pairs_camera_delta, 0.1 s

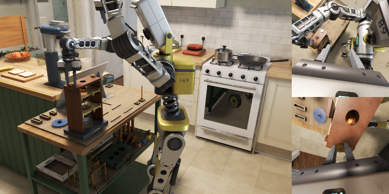R -391 -73 1402, -1 92 38, 100 -1 5, 25. L -153 -349 1218, 6 54 84, 99 6 -12, 60. Base. Camera 804, 1 -92 -38

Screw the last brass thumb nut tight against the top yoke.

R: position x=+0 y=-2 z=-1 rotation rx=+0.0 ry=+0.5 rz=+0.2 grip=-10 | L: position x=+1 y=+0 z=+0 rotation rx=-0.1 ry=+0.1 rz=+0.1 | base forward=+0 left=+0 turn_left=+0.0
